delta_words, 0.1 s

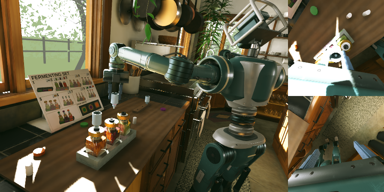R 581 222 1317, 0 100 0, 90 0 43, 110. L -108 252 798, 0 100 0, 99 0 15, 33. Base. Camera 476, 3 28 96, 99 -11 0

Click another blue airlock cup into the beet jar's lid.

R right 0 L right 1 up 5 near 56 tipaway 0 close 9 B500500500
